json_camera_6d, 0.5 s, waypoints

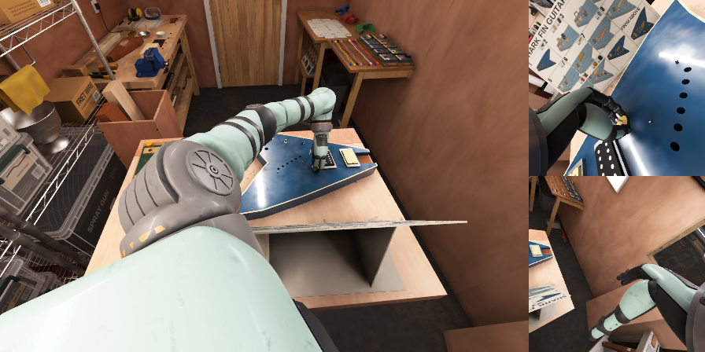R 285 -73 105, 0 66 75, 87 -38 33, 81, tips 13 -10 103, 18 89 104, 3 90 105. L 171 -33 758, 1 66 75, -7 -75 66, 13, tips 14 -27 104, 20 -52 105, 4 -52 105. Base. Head 60 49. Camera 605, 0 -66 -75
{"right": {"position": [0.285, -0.073, 0.105], "rotation": [-0.497, -0.653, 0.571, 0.868, -0.376, 0.325], "gripper": 0.081, "thumb": [0.013, -0.010, 0.103], "index": [0.018, 0.089, 0.104], "middle": [0.003, 0.090, 0.105]}, "left": {"position": [0.171, -0.033, 0.758], "rotation": [-0.998, 0.058, -0.037, -0.068, -0.745, 0.663], "gripper": 0.013, "thumb": [0.014, -0.027, 0.104], "index": [0.020, -0.052, 0.105], "middle": [0.004, -0.052, 0.105]}, "base": [0.000, 0.000, 0.000], "head": [1.052, 0.850]}

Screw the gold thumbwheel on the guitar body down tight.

{"right": {"position": [0.285, -0.072, 0.104], "rotation": [-0.498, -0.653, 0.571, 0.867, -0.376, 0.326], "gripper": 0.081, "thumb": [0.013, -0.010, 0.103], "index": [0.018, 0.089, 0.104], "middle": [0.003, 0.090, 0.105]}, "left": {"position": [0.172, -0.033, 0.758], "rotation": [-0.798, -0.452, 0.399, 0.603, -0.600, 0.526], "gripper": 0.000, "thumb": [0.012, -0.046, 0.097], "index": [0.018, -0.042, 0.102], "middle": [0.004, -0.044, 0.102]}, "base": [0.000, 0.000, 0.000], "head": [1.049, 0.849]}
